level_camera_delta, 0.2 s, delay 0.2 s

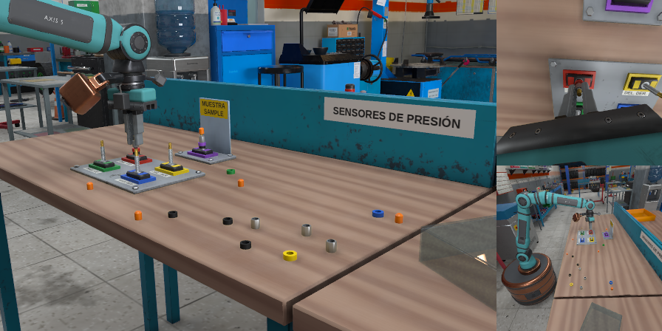R -274 236 1189, 0 100 0, 87 0 -50, 12. Camera 296, -1 25 97, 100 2 0

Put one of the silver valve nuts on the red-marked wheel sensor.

R500501500500500500515
